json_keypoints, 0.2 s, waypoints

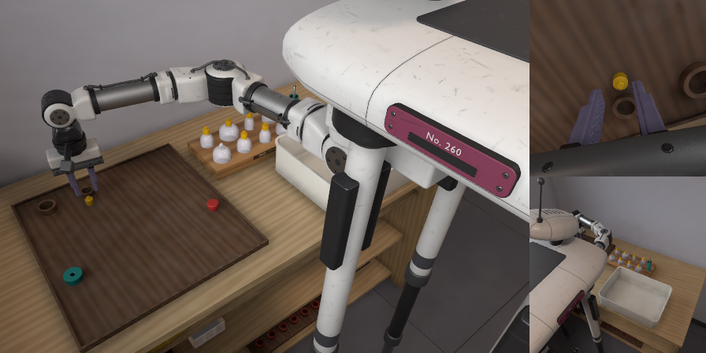R 722 397 821, 0 -1 -100, 18 98 0, 31. Base. Camera -169 538 1528, 60 -47 -64, -61 -79 1
{"arm": {"points": [721.6, 398.0, 940.5, 717.5, 372.1, 820.6, 726.7, 422.6, 820.4]}, "base": [0.0, 0.0, 0.000]}

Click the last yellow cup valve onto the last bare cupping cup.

{"arm": {"points": [721.5, 399.4, 930.0, 718.0, 374.0, 810.0, 727.3, 424.5, 810.0]}, "base": [0.1, 0.2, 0.000]}
